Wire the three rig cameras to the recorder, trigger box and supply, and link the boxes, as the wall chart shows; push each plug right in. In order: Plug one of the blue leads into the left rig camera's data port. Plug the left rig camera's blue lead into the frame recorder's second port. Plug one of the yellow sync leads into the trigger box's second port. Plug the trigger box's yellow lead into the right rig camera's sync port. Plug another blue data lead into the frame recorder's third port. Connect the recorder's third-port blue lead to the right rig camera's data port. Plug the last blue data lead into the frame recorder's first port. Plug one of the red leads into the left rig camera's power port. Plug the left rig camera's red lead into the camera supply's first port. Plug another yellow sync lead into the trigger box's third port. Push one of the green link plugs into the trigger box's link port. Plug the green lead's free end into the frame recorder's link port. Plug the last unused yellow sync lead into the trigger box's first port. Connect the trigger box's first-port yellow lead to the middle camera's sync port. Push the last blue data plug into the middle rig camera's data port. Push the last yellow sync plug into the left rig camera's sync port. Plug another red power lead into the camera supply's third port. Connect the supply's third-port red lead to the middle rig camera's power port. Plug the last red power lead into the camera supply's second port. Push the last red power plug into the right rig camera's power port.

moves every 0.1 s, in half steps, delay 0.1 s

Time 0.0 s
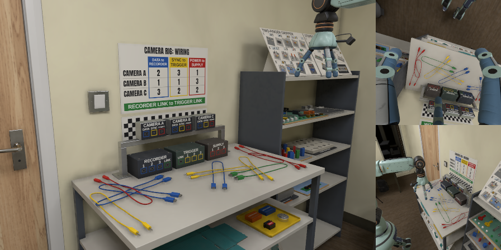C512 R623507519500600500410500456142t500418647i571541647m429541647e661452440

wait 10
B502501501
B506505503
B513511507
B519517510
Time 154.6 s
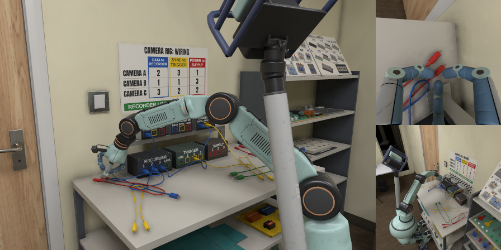C512 R417606515449583524500472596018t500483633i515509632m485509632e530534473

R502512505500496500500
R503520511500496500500
R505524512500494500500
R505524507
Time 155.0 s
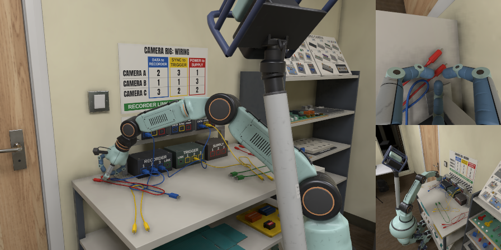C512 R417609517448583522497472596018t500483633i515509632m485509632e529534474

R502520504
R501514503
R499510502
R499508502498498499500
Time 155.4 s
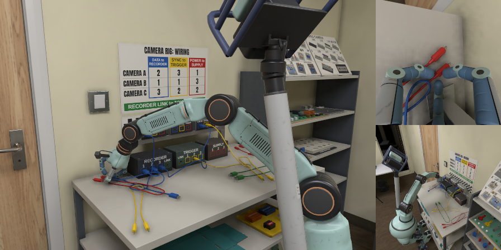C512 R418612517448583522496472596017t500483633i515509632m486508632e529535475

Rm499500502
Rm498500502
hold
hold
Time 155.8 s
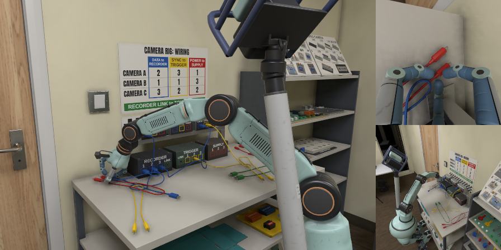C512 R418612517449583522496472596017t500483633i515509632m487508632e529535475

R497508501m497501502
Rt500505500i496498500m502498501
R497506501m503498501
R496504502t500505500i496497500m503497500
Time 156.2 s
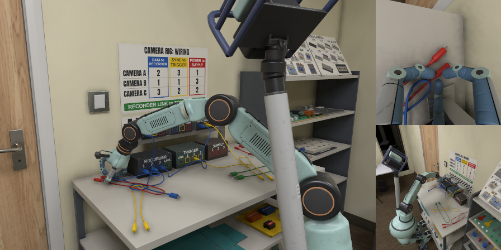C512 R418612517449583522496472596014t500486633i513508633m488508632e529535475

R497504501t500505500i496497500m504497500
R497506501t500505500i496497500m504497500
R499508502t500500499i495498500m499500500
Rt500499499i495498500
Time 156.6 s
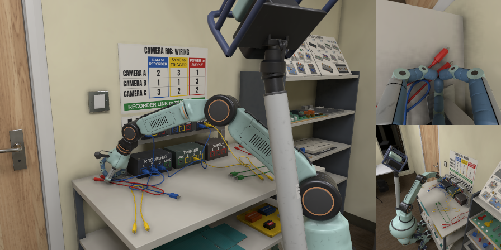C512 R418612517448583521495472596005t500490634i509505633m491506633e529535475

R500508500i495498500
R500508500i496497500
Ri496497500
Ri496497500m499500501
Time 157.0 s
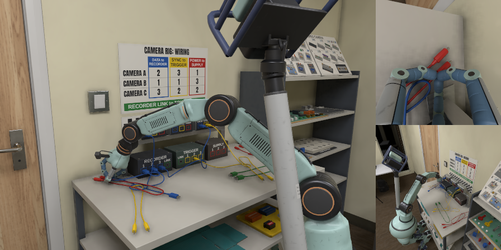C512 R418612517448583521495472596002t500489633i505502633m491506631e529535475

R499504502t500502499i498499498m500499500
R499498502t500504498i496498497m503498499
R500492500t500506496i494497494m505496496
R500482500
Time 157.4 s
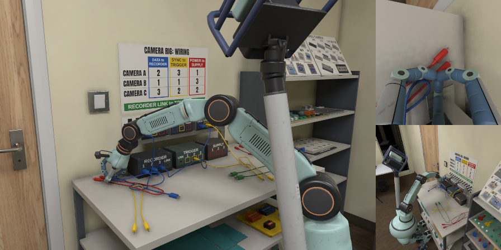C512 R418612518449583521495472596000t500490632i504502633m491505632e529535475

R500472500t500504497i494497495m504498497
R500468500t500505497i494496495m505498497
R500472500t500504501i497498501m503499502
R500478500i500500501
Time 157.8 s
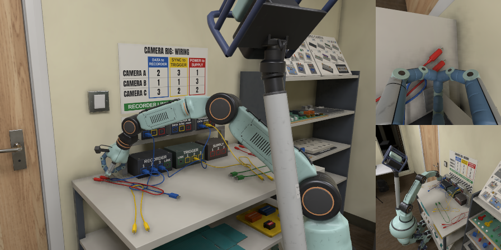C512 R418606518448583521495473596000t500490632i504502632m492504631e530534474

R500488500t500505500m504498501
Rt500503498i498499497m502499498
Rt500504497i495497496m504498497
hold
Ri496497496m504498497
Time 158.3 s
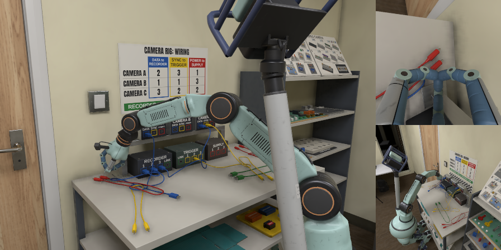C512 R418604518448583521495473596000t500492634i505504634m492504633e530533474

Rt500499498i501499497m500500498
Rt500490499i509504499m493504499
Rt500485501i515507499m488507500
Rt500487500i513507500m488507500
Rm490507500
Rm493506501
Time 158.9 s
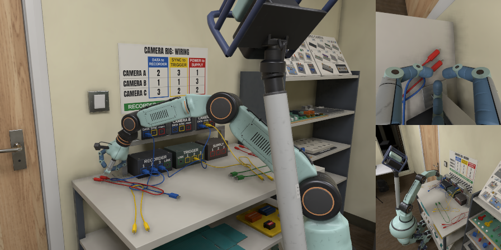C512 R418604517448583521495473596023t500479634i517509632m483508632e530533474

Rm495506501
Ri501501500m496506502
hold
Rm498506502
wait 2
R492502502500516496500t500501500m501503501
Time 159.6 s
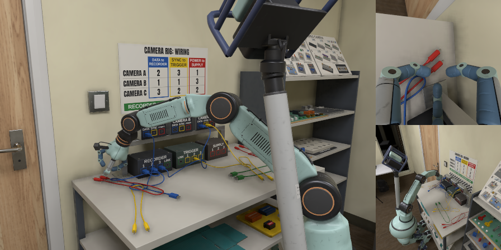C512 R418604517449583521496473596032t500476633i521512632m478511632e530533474

R481506501498536492500
R473508494498548495500
R473508491503556499500m501499500
R473506491509560505500m501498499
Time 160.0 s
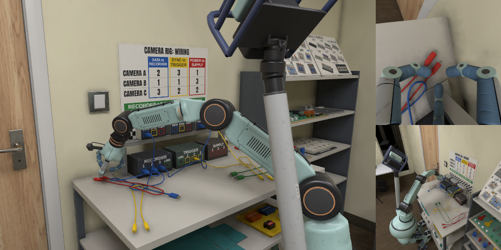C512 R415605517456585529512474596032t500477633i521512632m479514633e524540471

R474508492513558510500
R481512494513544510500
R486518497509528508500
R494522499504514505500i499500500
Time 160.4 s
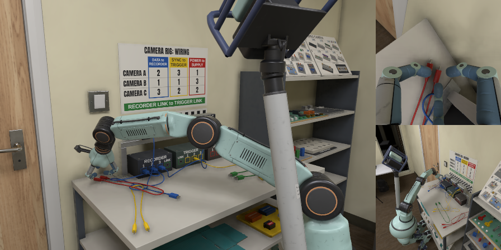C512 R410607516471581551554470579031t500477633i521512632m479512632e514553465

R497522498
R498516496
R497514494
R495508488
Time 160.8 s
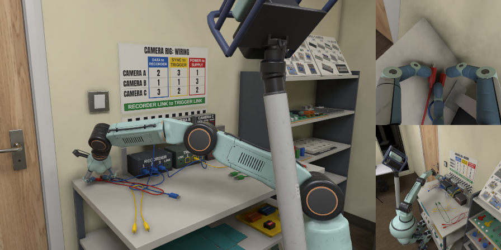C512 R409611516472579555559469574030t500477633i520512632m480512632e512556464

R494502483
R494500478
R493500475
R493500475
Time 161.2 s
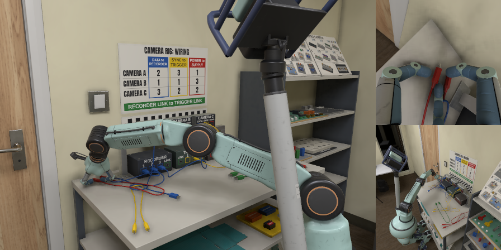C512 R408612512472579555559469574030t500477633i520512632m480512632e511557462

R492500477
R493500480
R495500481
hold
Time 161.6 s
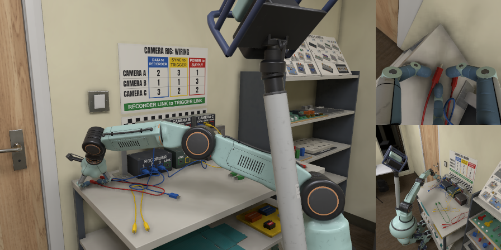C512 R407612508472579555559469574030t500477633i520512632m480512632e510558460

hold
hold
hold
hold
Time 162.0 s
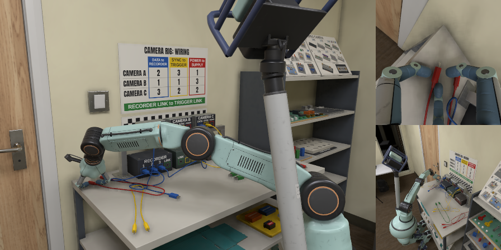C512 R406612506472579555559469574030t500477633i520512632m480512632e510558459

R500494500t500505500i496497500m504498500
R500486500
R503478502499494497500t500504500i496497500m504498500
R508476507497484494500t500500499i498499499m502499499
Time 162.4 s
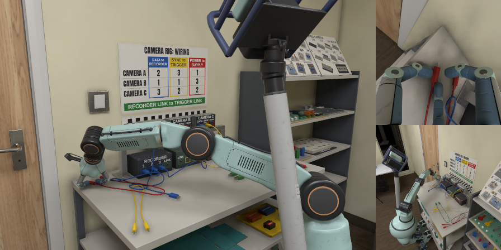C512 R406611506472579555559469574026t500480633i518511632m481511632e510558459

R513482514493470492500t500506496i491495494m509495494
R519488520490458490500t500501499i497498499m503498499
R525492525489450491500t500505498i492495496m507495496
R526496526491446495500t500498502i504502503m497501503
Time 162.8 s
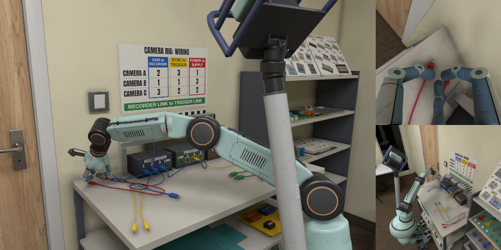C512 R409607508467583545541469586011t500485630i511506629m488507629e515550463

R528498527496446500500t500498502
R528498527498450503500
R524496523499460506500
R518496517501474507500i501501501m499501501
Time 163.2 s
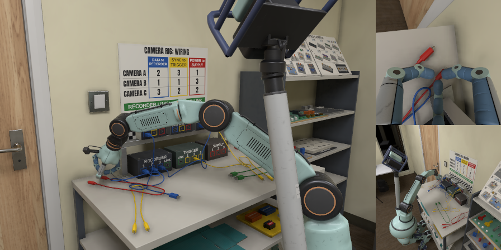C512 R414606514454585526504472596016t500483632i514508632m486508632e525538471

R508500509502486504500
hold
hold
hold
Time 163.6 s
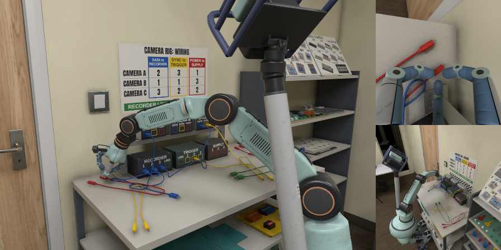C512 R416606516448583521493471595018t500483632i515509633m485508632e529535474

R502512504497500501500
R505526507
R503530506
R501526503
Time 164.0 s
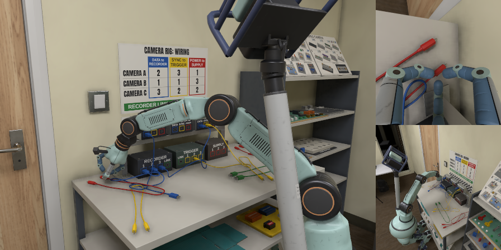C512 R416608516448583520493472596018t500483632i515509633m485508632e529535474

R498518496
R495510488
R493506484
R494504485
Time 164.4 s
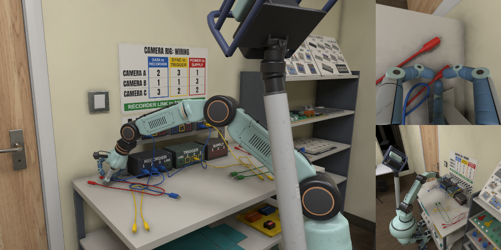C512 R416612516448583520493472596018t500483632i515509633m486509632e528536474

R498500492
hold
hold
hold
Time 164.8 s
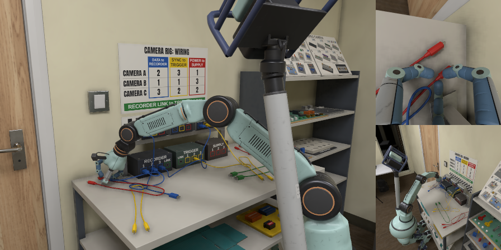C512 R415613514448583520493472596018t500483632i515509633m485509632e528536474

hold
R501496503
R501494507500502500500
R501496507
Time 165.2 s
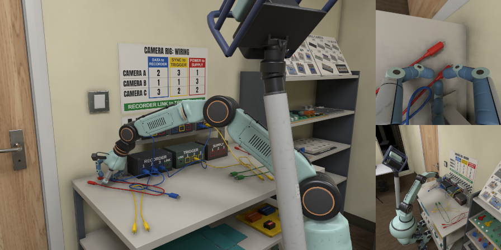C512 R415612514448583520493472596018t500483632i515509633m485509633e528536474

R502502505501502498500
R501504503
R500506500
hold
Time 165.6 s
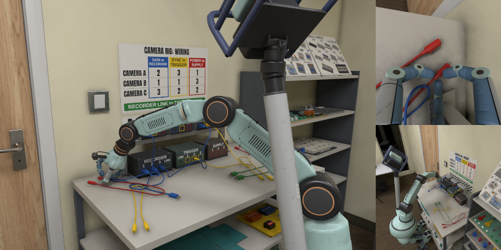C512 R416612515449583521494472596018t500483632i515509633m485509633e528536474

R500502500
hold
hold
R500502500
R500504500
hold
R499506502
Rm498499501
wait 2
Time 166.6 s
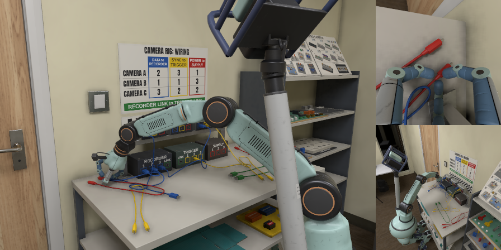C512 R416613515449583521494472596017t500483632i515509633m486509632e527537474

Rt500505500i496497500m503497500
R500504500m504497500
Ri496497500
Rt500504501i500500499m504498500
Rt500504501m500501500
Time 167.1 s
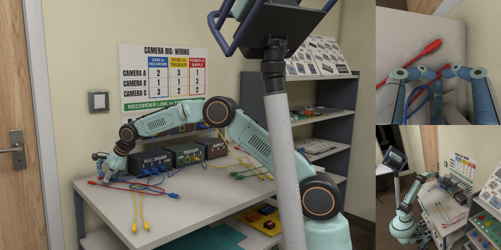C512 R416613515448583521494472596010t500488632i513507633m489506633e528537474

Rt500504500i500501499m499500499
Rt500505500m499500500
Rt500501499i498499499m503498499
Rt500503497i495497497m506496497
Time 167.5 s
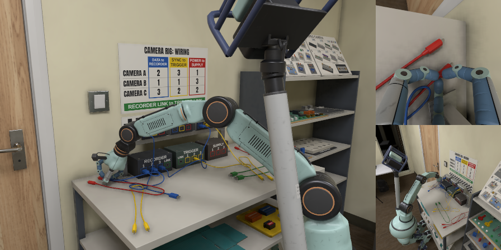C512 R416613515448583521494472596008t500492633i514508632m489507632e528537474

hold
Ri495497498m506496497
R500504500t500504497i495497498m506495496
R500506500m507495495
R498508499
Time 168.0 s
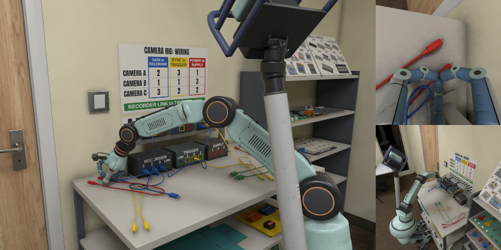C512 R416613515448583521494472596005t500492633i510506630m490506633e528537474

hold
hold
hold
hold
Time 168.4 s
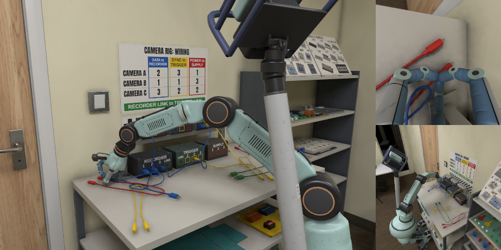C512 R416614515449583521494472596002t500492632i508504628m491507632e527537474

R499504502
R499500502
R497494501
R498486499499500502500
R500476500t500503498i501500501m504496497
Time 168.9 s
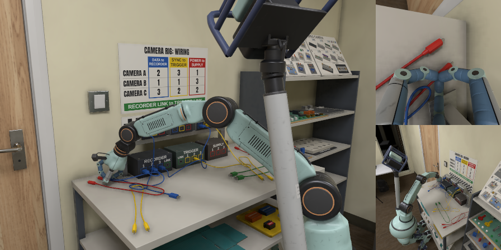C512 R416613515449583521494472596002t500492632i508504629m491507632e527537474

R500468500
R500468500
R500474500i500500501
R500484500
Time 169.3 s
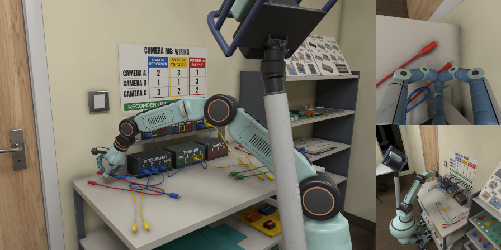C512 R416607515448583521494472596003t500492633i508504629m491507633e529535473

hold
hold
hold
R500488500
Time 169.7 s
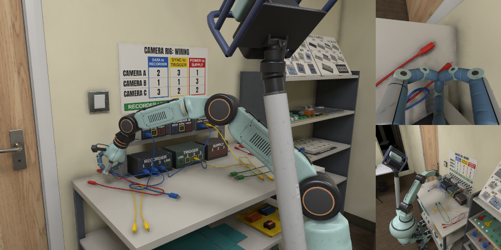C512 R416605515448583521494472596002t500492633i508504629m491507633e529535473

R500472500
R500444500500504500500
R502420501500508500500
R502402501500510500500
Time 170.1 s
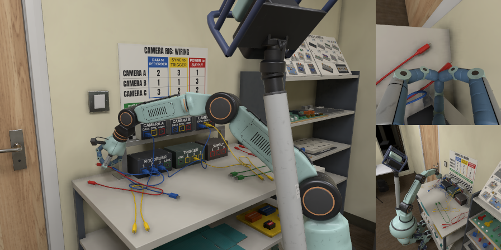C512 R416599515448583521495472596002t500492633i508504629m491507633e530533473

R500394500498514499500
R498388499499516497500
R503394499501514498500t500504497i499500500m506495496
R521404507500516500500t500505497i499499500
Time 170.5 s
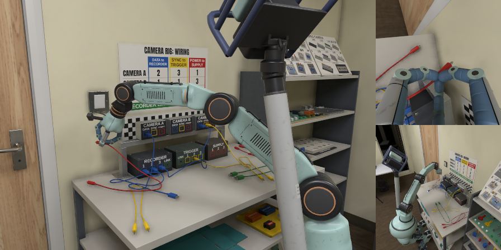C512 R416573515452583526505473596002t500492633i508504629m491507633e528534471

R545418514500516500500i498499499m507494495
R571440524502516501500
R592458529500516500500t500504497i500500501m505495496
R604472531500514500500t500505497
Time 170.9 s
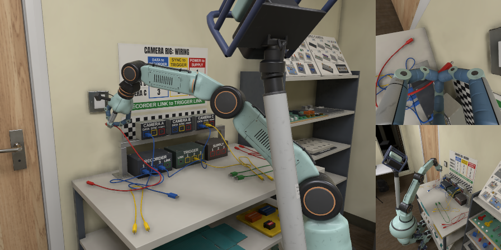C512 R425558518454583532515472595002t500492633i507504629m492507633e533528470

R607486535500514500500i499499500m506495496
R605498534501516498500t500506496i498499499m507494495
R603504533501516498500
R601514532500516500500
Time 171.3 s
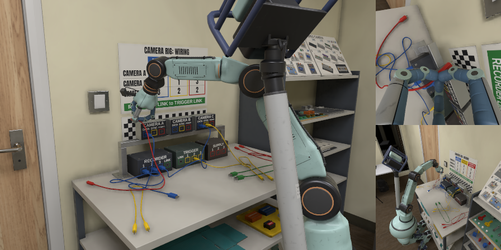C512 R451554527458583538528472592002t500492633i507504630m492507633e554512468

R601524532500516500500
R599536533500516500500t500506496m507494494
R590542532501514498500
R562540528499510497500
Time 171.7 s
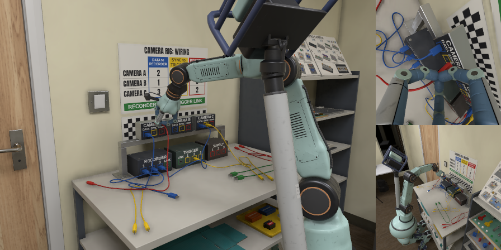C512 R470559533461582542537472589002t500492633i507504630m492507633e571505464

R536536525499508497500
R509530521m506494495
R493524517500502500500t500505497i500499500m505495496
R489518515
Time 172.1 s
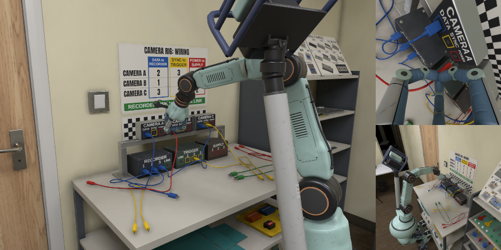C512 R479568539465582544542472586002t500493633i507504630m492507633e574504463

R492512509
R495506504
hold
R500500500
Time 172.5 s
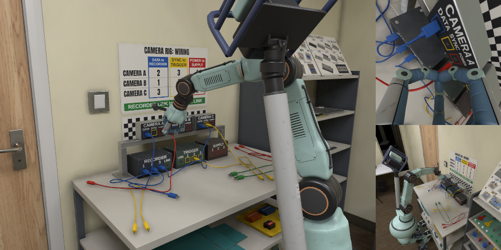C512 R478570541464582544542472586002t500493634i507504630m492507634e572505465

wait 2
R496502507
R492504514499500497500
R493504512
R496502507498500499500
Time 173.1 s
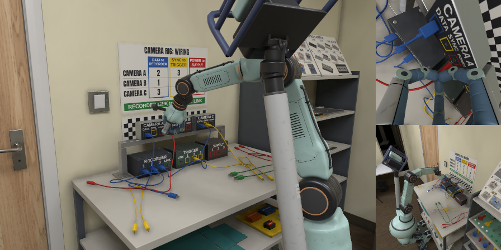C512 R477570543465583544542472586002t500493634i507504630m492507634e570505466

R500502504
R500504504
R500506504
R500504504
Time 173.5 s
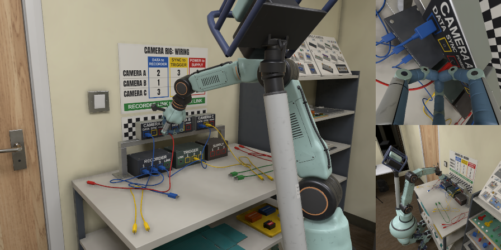C512 R477571544466583543542472586002t500493634i507504630m492507634e569506467

R500502504
R497500505
R494500506
R494500506i499499499m506494495
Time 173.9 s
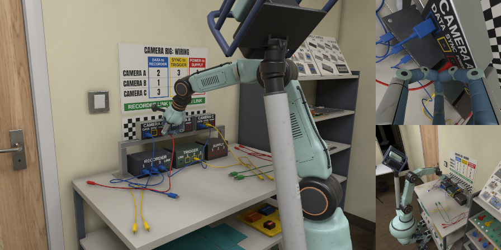C512 R476572545466583543542472586002t500493634i507504630m492507634e569506467

R494500506t500506496i498499499m507494495
Rm508494494
hold
hold
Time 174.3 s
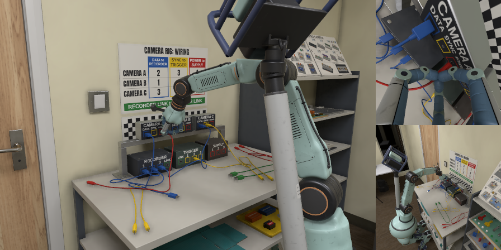C512 R476572545466583543542472586002t500492634i507504630m491506634e568507467

R493500508t500508494i496497497m510493492
R492500509i495497497
R491500511
R490500513t500509494m511493492
R488502516
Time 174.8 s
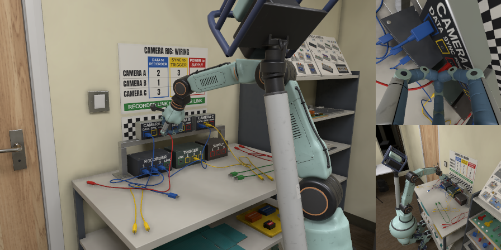C512 R476571545466583543542472586001t500492633i506504629m491506633e568507468

R488502516
R490504513
hold
hold
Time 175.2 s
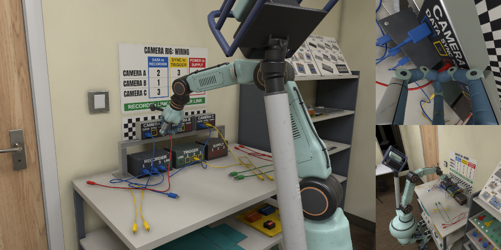C512 R475571546466583543542472587001t500492633i506504629m491506633e567508469

hold
R496502507
R501502503
R503502499
R504502498t500509494
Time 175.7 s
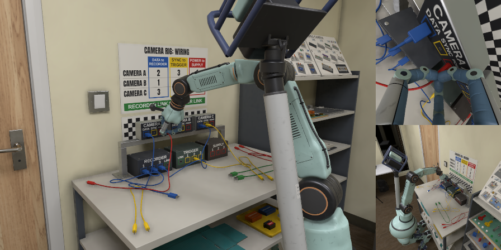C512 R475571546465583544542472586001t500492634i506504630m492506634e567507468

R504502498t500504496i499499499m506495494
R504500498t500496498i504502501m499499497
R505498496t500491500i508504503m493501499
R507494492t500491500m492502500
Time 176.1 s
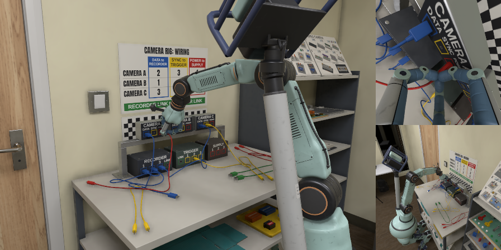C512 R475572546466583543542472586004t500490632i508505630m492506632e568507468

R507486492i505503502
R507480492
R505474491m499500500
R505474491
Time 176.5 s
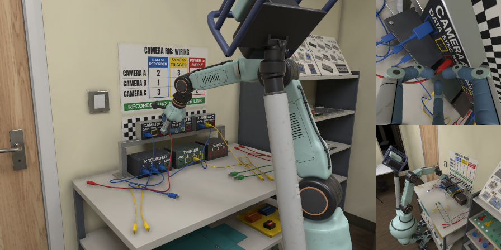C512 R477568544465583544542472586018t500483633i514508633m485509633e570506466

R503482495
Rm501500500
hold
R500500500
R503500499
